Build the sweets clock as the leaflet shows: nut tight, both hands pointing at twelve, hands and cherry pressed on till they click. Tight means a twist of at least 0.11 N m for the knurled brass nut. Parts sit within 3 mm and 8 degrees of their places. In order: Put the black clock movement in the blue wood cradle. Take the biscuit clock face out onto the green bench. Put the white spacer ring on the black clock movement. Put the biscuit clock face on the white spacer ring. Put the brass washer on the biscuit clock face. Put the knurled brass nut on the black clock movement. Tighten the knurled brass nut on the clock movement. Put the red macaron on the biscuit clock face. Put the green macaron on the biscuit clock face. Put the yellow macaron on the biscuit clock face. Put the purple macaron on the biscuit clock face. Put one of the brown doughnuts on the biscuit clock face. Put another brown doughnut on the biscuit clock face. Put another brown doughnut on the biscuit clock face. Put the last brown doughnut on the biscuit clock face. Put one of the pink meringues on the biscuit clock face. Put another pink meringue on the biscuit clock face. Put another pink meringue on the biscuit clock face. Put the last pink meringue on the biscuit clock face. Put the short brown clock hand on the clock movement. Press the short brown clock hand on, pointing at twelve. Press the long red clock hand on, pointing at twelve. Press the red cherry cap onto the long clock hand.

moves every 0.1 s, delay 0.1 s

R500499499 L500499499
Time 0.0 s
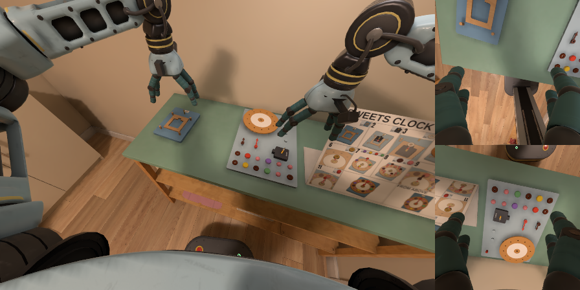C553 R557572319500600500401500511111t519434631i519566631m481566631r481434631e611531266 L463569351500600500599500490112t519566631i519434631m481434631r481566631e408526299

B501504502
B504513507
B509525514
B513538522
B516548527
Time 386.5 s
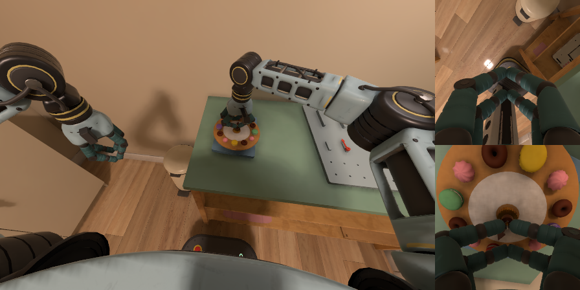C553 R515601352498600508401500484004t519490608i519510608m481505608r481495608e574545297 L426584308501600500583500556000t518505630i519492630m481493631r481506630e372549257

R501508498t500510493
R501509498
R501510499
hold
hold
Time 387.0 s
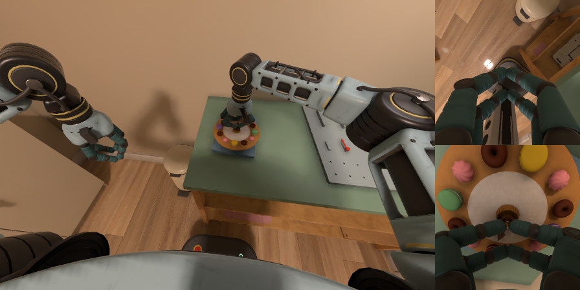C553 R515602353498600508401500484004t519490607i519510607m481505608r481495608e573545297 L426584308501600500583500556000t518505630i519492630m481493631r481506630e372549258

R501508498
R501506498
R501503498
R501500498 Lr500497498
R501497498
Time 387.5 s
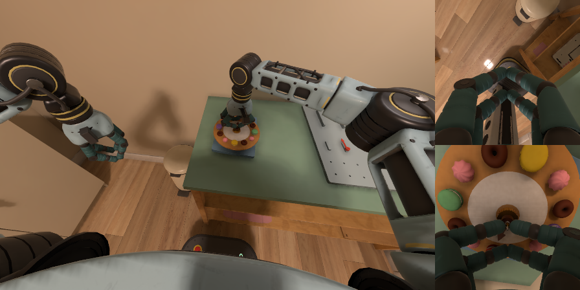C553 R515602352498600508401500484004t519490607i519510607m481505608r481495608e573545297 L426584308501600500583500556000t518505630i519492630m481493631r481506630e372549258

R501496498
R501495498 Li500503499r500497499
hold
hold
hold
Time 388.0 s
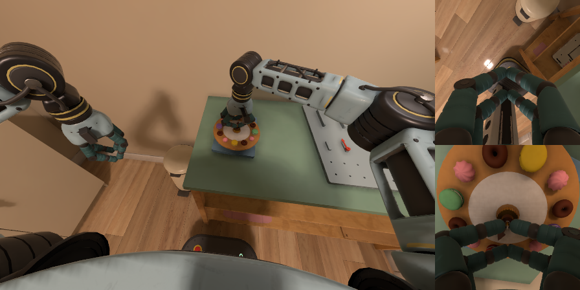C553 R515601352498600508401500484004t519490608i519510608m481505608r481495608e574545297 L426584308501600500583500556000t518505630i519492631m481493631r481507630e372549257

hold
R500500499
R500501499
hold
R501501499
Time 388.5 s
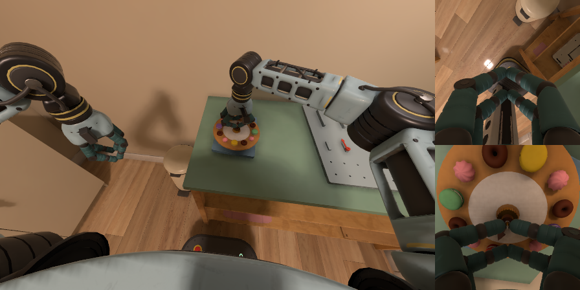C553 R515601352498600509401500484004t519490608i519510608m481505608r481495608e574545297 L426584308501600500583500556000t518505630i519492631m481493631r481507630e372549257

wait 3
Rt500508494i500488490m500489491r500511491
Rt500503498i500496497m500496497r500504497
Rt500499500i500501500m500501500r500499500
Rt500496500i500503500m500503500r500497500
Rt500494500i500506500m500505499r500495499 Lm500504498r500496498
Rt500491501i500509501m500512500r500487500
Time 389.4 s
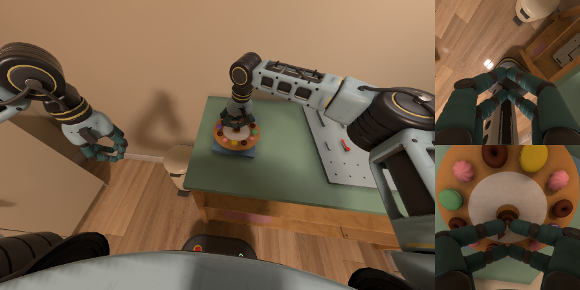C553 R515601352498600508401500484007t519488608i519512608m481508608r481493608e574545297 L426584308501600500583500556000t518505630i519492631m481493631r481507630e372549257

hold
Rr500491501 Lr500496499
Rm500504501
hold
hold
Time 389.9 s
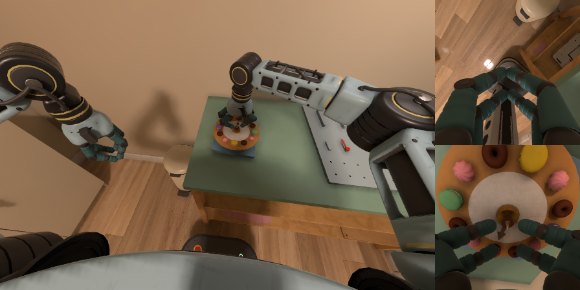C553 R515601352498600508401500484023t519480609i519520609m481520609r481480609e574545297 L426584308501600500583500556000t518505630i519492631m481494630r481507631e372549257

Rm500501500
R501499499
R501498499
hold
R501496499
R501495499 Li500504498
R501493499e498493500 Lr500497498
R502491498e500492499 Lm500503498
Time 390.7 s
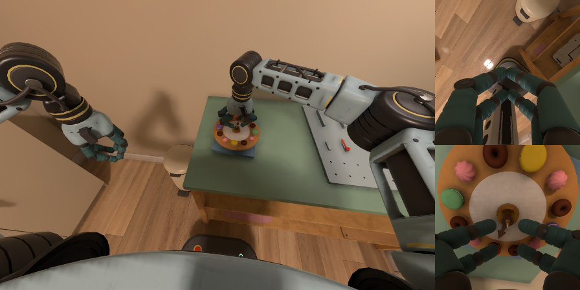C553 R515600352498600509401500484023t519480609i519520609m481520609r481480609e574544297 L426584308501600500583500556000t518505630i519492630m481494630r481507631e372549257

R508490497 Lm500503499
R518490495
R540493492500499500500 Lm500503499
R562496488
R579498485500498500500 Li500503499
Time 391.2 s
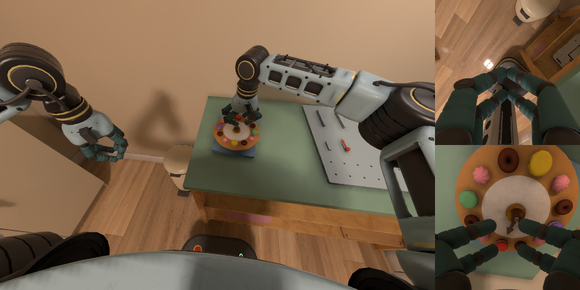C553 R523597351498600509401500484023t519480609i519520609m481520609r481480609e583542293 L426584308501600500583499556000t518505630i519492630m481493630r481507630e372549257

R587499483500497500500e562502464
R590500482499496499500e558502459
R591500481499496499500e553502455
R591500481499497499500e547504453
R592500481499497500500e541505452
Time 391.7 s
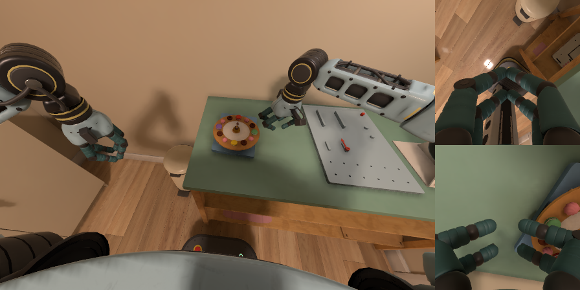C553 R554597345498600510402500480023t519480609i519520609m481520609r481480609e603543280 L426584308501600500583499556000t518505630i519492630m481493630r481507630e372549257

R592501482499497500500
R592501482499496499500
R591501482499496499500
R589502482
R578509483500498499500
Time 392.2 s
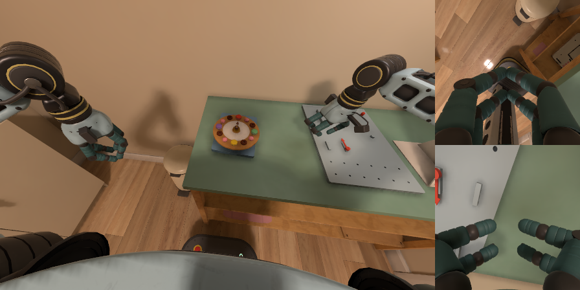C553 R594597338497600509403499474023t519480609i519520609m481520609r481480609e619547258 L426583308501600500583500556000t518505630i519492630m481493630r481507630e372549257

R564517486500498499500
R542521491e505505487
R523520495e502503494
R509514498e500500499
hold
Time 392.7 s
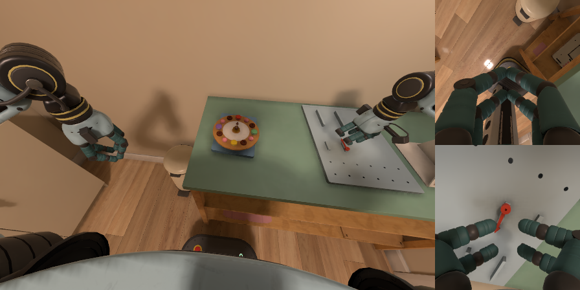C553 R615604334497600508404499472023t519480609i519520609m481520609r481480609e621549253 L426584308500600500583500556000t518505630i519492630m481493630r481507630e372549257

Lr500496499
hold
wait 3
R499499499
R498499499
hold
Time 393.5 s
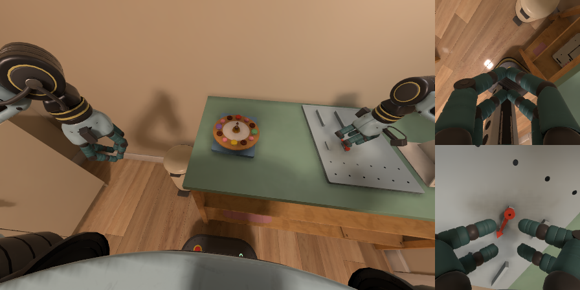C553 R615605334497600509404500472023t519480609i519520609m481520609r481480609e621549253 L426584308500600500583500556000t518505630i519492630m481493630r481506630e372549258

hold
hold
R499502499500502500500
R499505499500503500500
R499507499500503500500
R499509499
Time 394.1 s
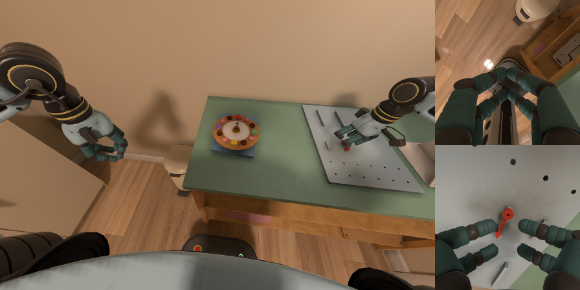C553 R615606334498600508403500474023t519480609i519520609m481520609r481480609e621549253 L426584308500600500583500556000t518505630i519492630m481493630r481506630e372549258

R499509499
R500509499
R500507499
R500505499
hold
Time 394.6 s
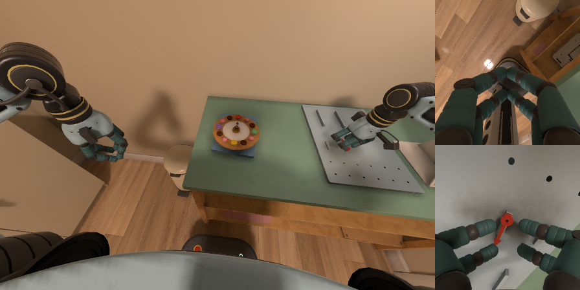C553 R615609334498600508403500475023t519480609i519520609m481520609r481480609e621550253 L426584308500600500583500556000t518505630i519492630m481493630r481506630e372549258

Lr500497499
hold
Li500504499
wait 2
Rt500505500i500495500m500495500r500505500 Li500504498
hold
Rt500505500i500495500m500495500r500505500
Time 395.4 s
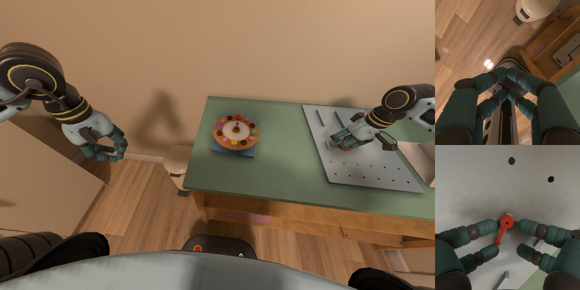C553 R615610334498600509403500475017t519484609i519517609m481517609r481483609e621550253 L426584308500600500583500556000t518505630i519492631m481493630r481507631e372549258

Rt500505500i500495500m500495500r500505500
Rt500505500i500495500m500495500r500505500
Rt500505500i500495500m500495500r500505500
Rt500501500i500499500m500495500r500505500
Ri500501500m500495500r500505500
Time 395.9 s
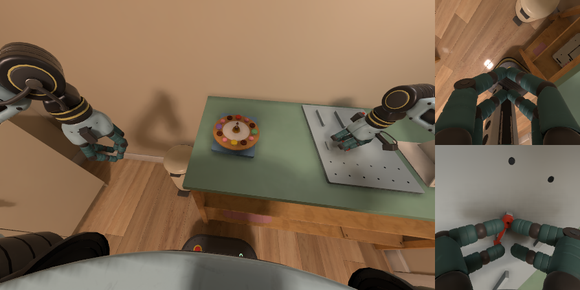C553 R615610334498600509403500475006t519489610i519512610m481510609r481490609e621550253 L426584308500600500583500556000t518505630i519492630m481493630r481507631e372549258

Rt500499499m500495500r500505500
Rt500501499i500499499m500499500r500501500
Rt500503498i500495497m500498498r500502498
Ri500494497m500498497r500502497
Rm500497497
Rt500502499r500502498
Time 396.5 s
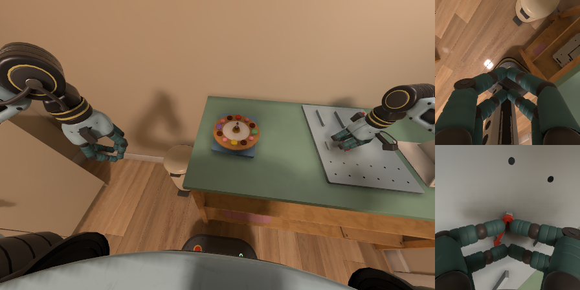C553 R615610334498600508403500475004t519490608i519510608m481506608r481494608e622550253 L426584308500600500583500556000t518505630i519492630m481493630r481507631e372549258

Rt500503499i500496498m500497498r500503498 Li500503498
R500499499
R500498499t500504498i500495497m500496497r500504497 Li500503499
R500497499i500493496m500495497r500505497
R499491499
R499484500t500505497i500492495m500494496r500506496
R489474501 Lr500496498
R474465504
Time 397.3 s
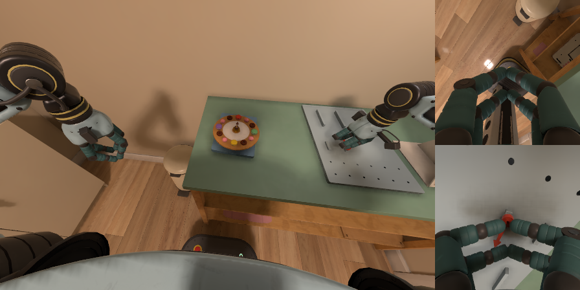C553 R614607334498600509403500475004t519490609i519510609m481506607r481494607e621549253 L426584308500600500583500556000t518505630i519492630m481493630r481507631e372549258

R454464508500501500500
R437472511
R426484513500502500500e486490530
R421492514500502500500e482491535
R420497513500502500500e478491538
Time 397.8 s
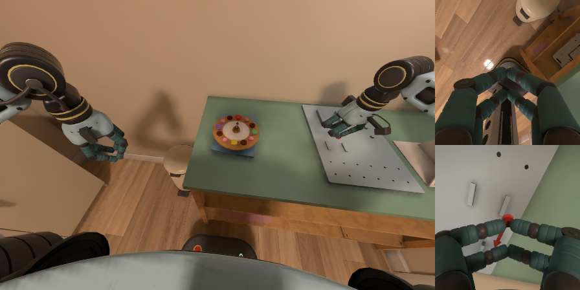C553 R593596338498600509403500477004t519491609i519511609m481506607r481494607e617545262 L426584308500600500583500556000t518505630i519492630m481493630r481506630e372549258

R419499513500502501500e474493540 Lr500497499
R419500513500502501500e469495542
R419500514500502501500i500491493e463496544
R419500514500502501500e458495543
R419499514
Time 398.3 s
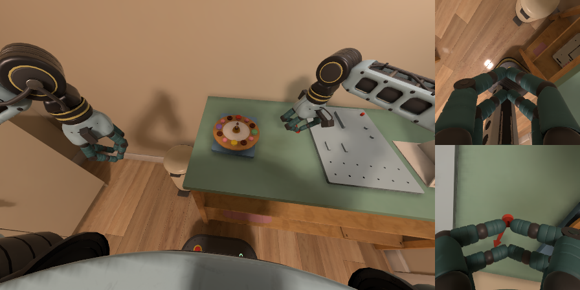C553 R563595343499600508402501480004t519491609i519511609m481506607r481494607e608543276 L426584308500600500583500556000t518505630i519492630m481493630r481506630e372549257

R419499513501502501500
R420499513
R424500513501502501500e442498531
R433500511
R446500509
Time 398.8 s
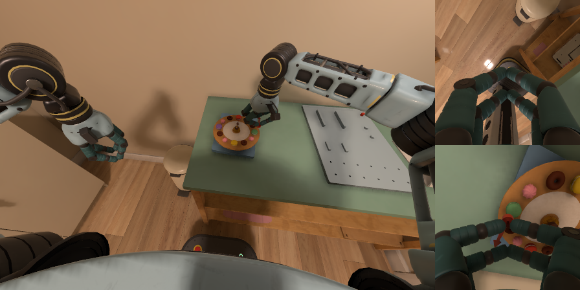C553 R528595350499600508402500483004t519491609i519511609m481506607r481494607e582541294 L426584308500600500583500556000t518505630i519492630m481493630r481506630e372549257

R462500506
R477500503
hold
Li500504499
hold
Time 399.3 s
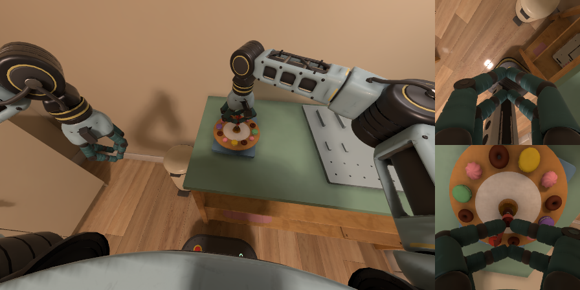C553 R515595352499600508401500483004t519491609i519511609m481506607r481494607e573542297 L426584308500600500583500556000t518505630i519492630m481493630r481506630e372549257

hold
Li500504498
hold
hold
R502499500
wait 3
R502502499501501500500
R502503499502502500500
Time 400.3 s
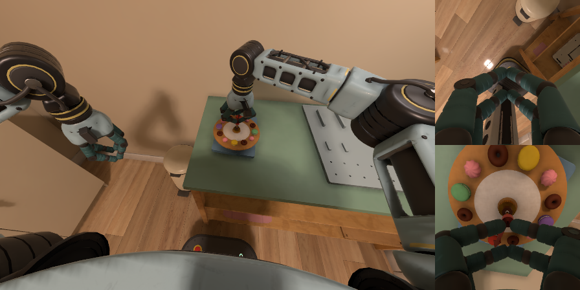C553 R515595352498600509401500483004t519491609i519511609m481506607r481494607e573542296 L426584308501600500583500556000t518505630i519492630m481493630r481506630e372549257

R502505499502502500500 Li500503499
R502505499
R501505498501501500500
R501505498
R501505499
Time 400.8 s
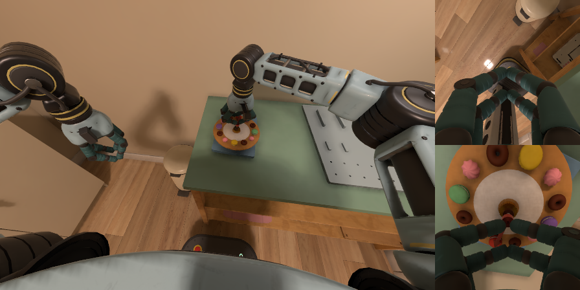C553 R515597352499599511401500485004t519491609i519511609m481506607r481494607e574543296 L426584308501600500583500556000t518505630i519492631m481493630r481506630e372549257

R501504499
R501504499
R501503499
R501502499
hold
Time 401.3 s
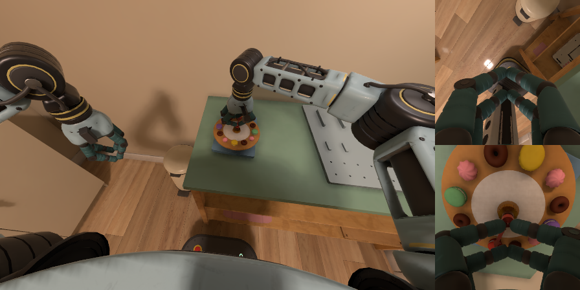C553 R515599352499599511401500485004t519490609i519510609m481506607r481494607e574543296 L426584308501600500583500556000t518505630i519492631m481493630r481506630e372549257

hold
hold
R500500499500498500500t500506497i500489492m500493495r500507495
R500501499500496500500t500509493i500485486m500488490r500512490
R500502499500496500500t500510492i500483485m500487489r500513489
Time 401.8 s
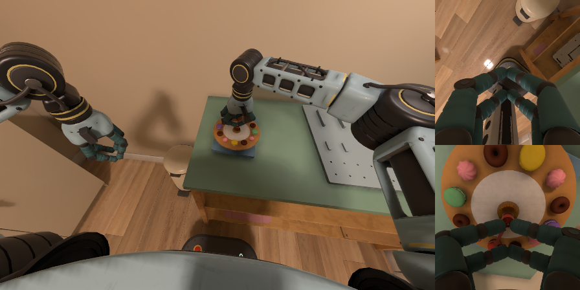C553 R515599352499599511401500484004t519490609i519510609m481506607r481495607e574544297 L426584308501600500583500556000t518505630i519492631m481493630r481506630e372549257

R500504499t500511492
R501506499r500513489
R501508499m500487489
R501509499
R501510499
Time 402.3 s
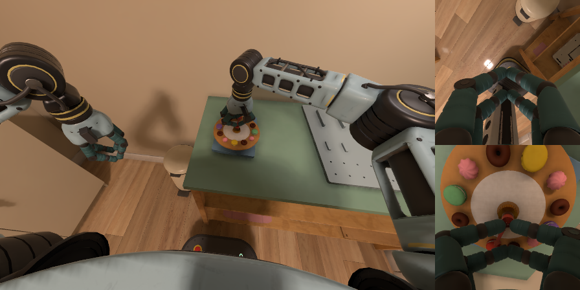C553 R515600353498599511402500481003t519490609i519510609m481505607r481495607e574544297 L426584308501600500583500556000t518505630i519492631m481493630r481506630e372549258

R501510499t500511492i500484487
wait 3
R501507499
R501504499
R501501499
R501498499
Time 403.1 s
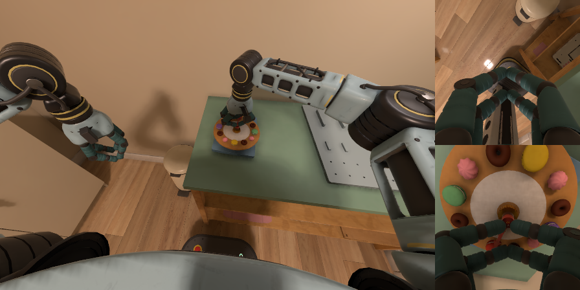C553 R515600353498600510402500481004t519491608i519511608m481505607r481495607e574544297 L426584308501600500583500556000t518505630i519492631m481493630r481506630e372549258

R501497499
R501496499
R500496499
R500496499501500501500
Re501496499
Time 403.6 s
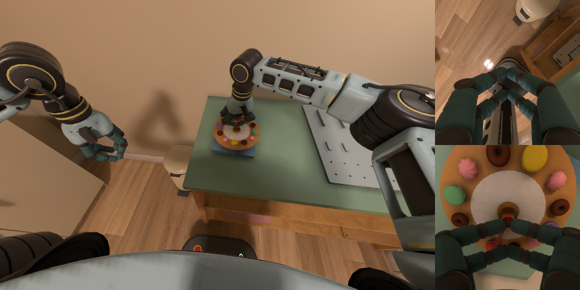C553 R515599352498599511402500481003t519491609i519511609m481505607r481495607e574544296 L426583308501600500583500556000t518505630i519492631m481493630r481506630e372549257

hold
hold
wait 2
R501500498t500511491i500483485
R501501498
R501502498 Lm500504498
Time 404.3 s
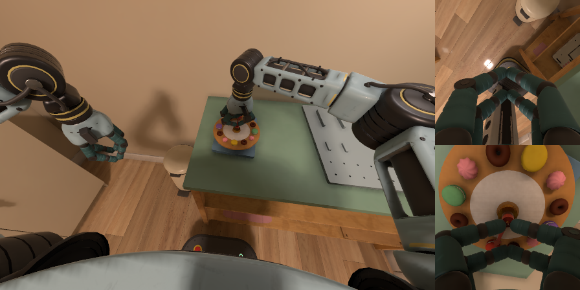C553 R515599352498599511402500481003t519491609i519511609m481505607r481495607e575543296 L426584308501600500583500556000t518505630i519492631m481493630r481506630e372549257

R501502499
hold
Lm500504499
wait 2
Rt500506496i500491494m500493495r500507495
R501500499t500500501i500500501m500501500r500501500
Rt500498500i500502500m500502500r500498500
Rt500495500i500505500m500504500r500496500
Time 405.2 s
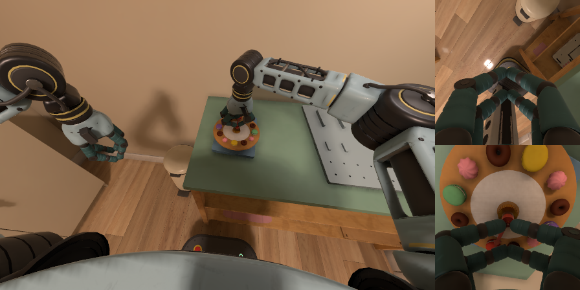C553 R515600352498599511402500481004t519491609i519511609m481507608r481495608e575543296 L426584308501600500583500556000t518505630i519492631m481494631r481507631e372549257

Rt500490500i500510500m500510500r500489500
Rt500492500i500510500r500489501
Rt500496500i500504500m500508501
Lm500503498
hold
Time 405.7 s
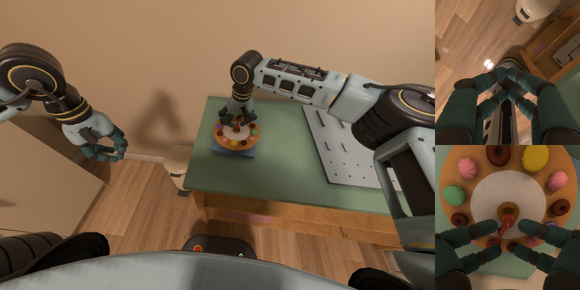C553 R515600352498599511402500481022t519481609i519520609m481517609r481483609e575544296 L426584308501600500583500556000t518505630i519492631m481494631r481507631e372549257

R501499499i500499500r500499500
R501498499
hold
R501497499
R501496499
R501494499
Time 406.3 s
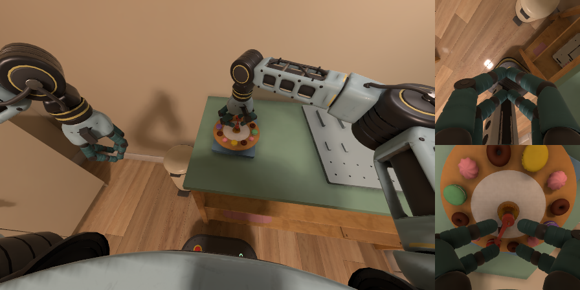C553 R515599352498599511402500481021t519482609i519519609m481518609r481482609e575543296 L426584308501600500583500556000t518505630i519492631m481493630r481507631e372549257

R501492498
R500490498
R500489499
R500487499
R501486499
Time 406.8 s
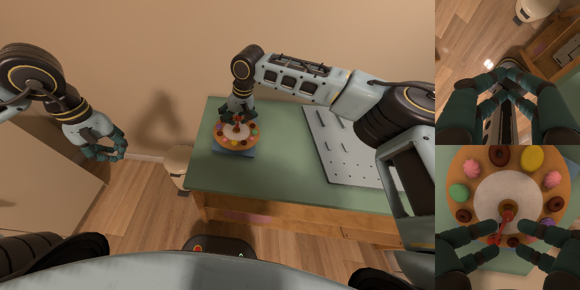C553 R515596352498599511402500481021t519482609i519519609m481518609r481482609e574542296 L426584308501600500583500556000t518505630i519492631m481493630r481507631e372549257

R501488499
R501492499 Lm500504499
hold
hold
hold
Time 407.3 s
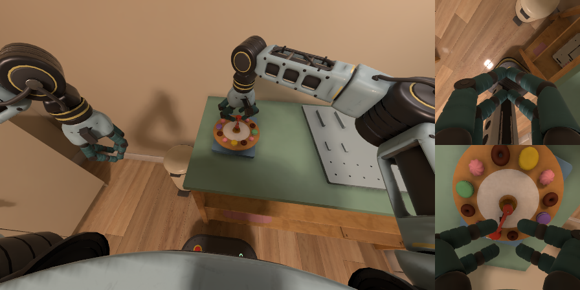C553 R515592352498599511402500481021t519482609i519519609m481518609r481482609e574541296 L426584308501600500583500556000t518505630i519492631m481493631r481507631e372549257

hold
Rt500495507i500505507m500506507r500494507
Rt500481518i500520519m500520519r500480519
Rt500465521i500536522m500537522r500463522
Rt500461513i500537515m500537515r500463515
Rt500474505i500530505m500530505r500470505
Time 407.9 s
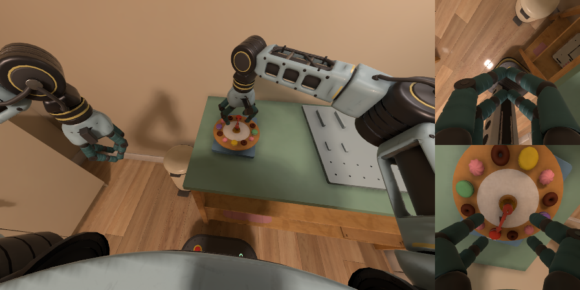C553 R515592352498599511402500481085t519448631i519550631m481550631r481450631e574541296 L426584308501600500583500556000t518505630i519492631m481494631r481507631e372549257

hold
Rt500495499
hold
hold
B498497505
B495493514
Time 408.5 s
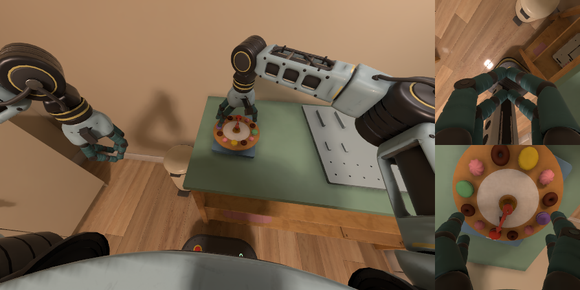C553 R515592352498599511402500481111t519434631i519566631m481566631r481434631e574541296 L426584308501600500583500556000t518505630i519492631m481494631r481507631e372549256

B491487525
B488482535
B485477544
B482473552
B479469560
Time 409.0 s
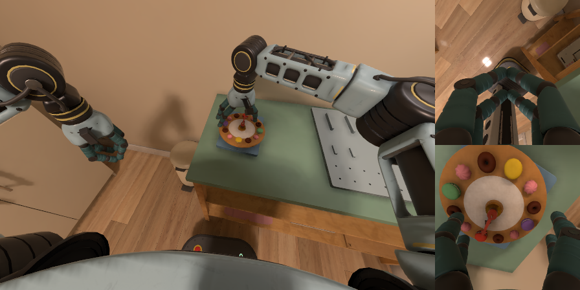C553 R515592352498599511402500481111t519434631i519566631m481566631r481434631e575541296 L426584308501600500583500556000t518505630i519492631m481494631r481507631e373549253

Lm500503498 B477465566
B476462572
B475460576
B474458579
B474457580
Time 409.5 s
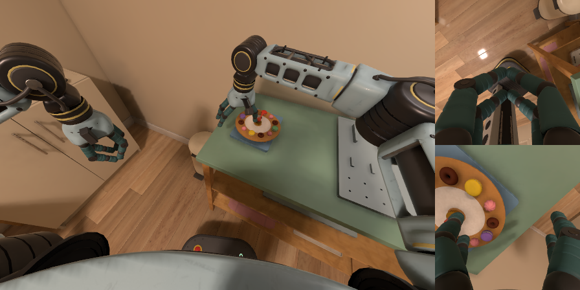C553 R515592352498599511402500481111t519434631i519566631m481566631r481434631e575541296 L426584308501600500583499556000t518505630i519492631m481493630r481507631e372549257

B474457581
B474458580
B474460577
B476462572
B477464567
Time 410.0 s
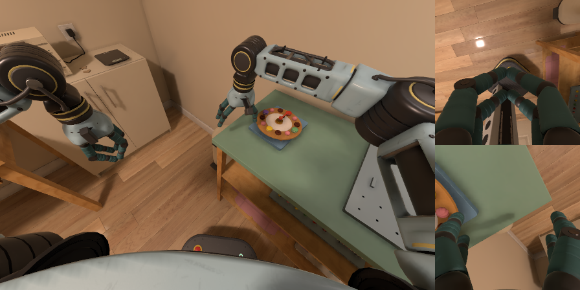C553 R515592352498599511402500481111t519434631i519566631m481566631r481434631e574541296 L426584308501600500583500556000t518505630i519492631m481493630r481507631e372549258

B479467562
B482472555
B485476546
B487481536
Lm500504499 B490486527
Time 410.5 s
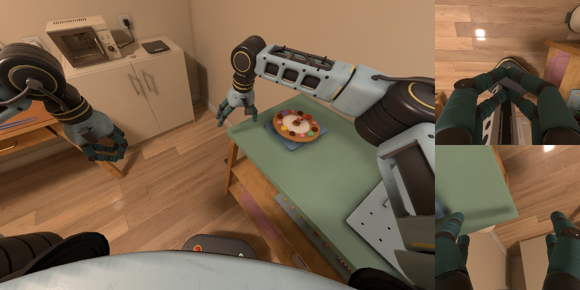C553 R515592353498599511402500481111t519434631i519566631m481566631r481434631e574541297 L426584308501600500583499556000t518505630i519492631m481493630r481507631e372549256

B494492517
hold
hold
hold
hold
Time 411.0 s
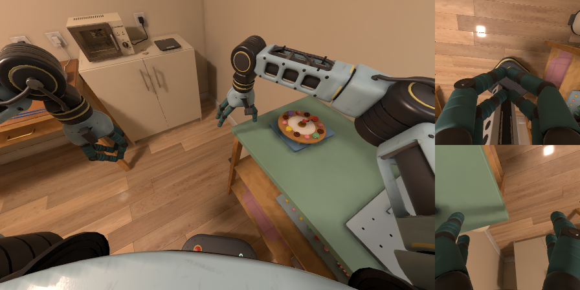C553 R515592352498599511402500481111t519434631i519566631m481566631r481434631e574541296 L426584308501600500583500556000t518505630i519492631m481494631r481507631e372549257

hold
R509499494t500506501i500494500m500494500r500506500
R519500489500501500500t500513500i500488500m500488500r500512500
R538500480500502500500t500512500m500489500r500512500
R555499472500504500500t500511499i500490499m500489499r500511499
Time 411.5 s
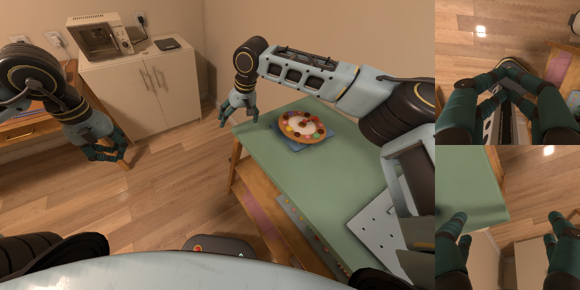C553 R518592350498599511402500482099t519443631i519558632m481558632r481442632e580541294 L426584308501600500583500556000t518505630i519492631m481494631r481507631e372549257

R568499465500508500500t500512500i500490500m500489500r500511500e563500467
R574499461499511500500t500512500i500489500m500489500r500511500e565501458
R577500459499514500500t500512500i500488500m500488500r500512500e561502452
R578500459498516500500t500512500i500489500m500489500r500511500e557505446
R578500459498517500500t500512500i500489500m500489500r500511500e551505441
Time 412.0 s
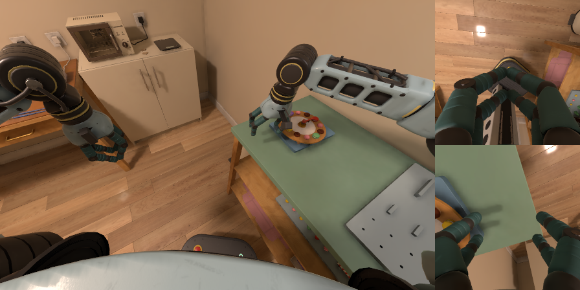C553 R546592337499599513400499495065t519461631i519543631m481542631r481458631e606542277 L426584308501600500583499556000t518505630i519492631m481494631r481507631e372549257

R578500459498518499500t500512500i500488500m500488500r500512500
R578500459498518499500t500512500i500488500m500488500r500512500
R578500459498518499500t500505500i500488500m500488500r500512500
R578500459498518500500t500505500i500489500m500493500r500507500
R577500459499518500500t500503500i500494500m500494500r500506500
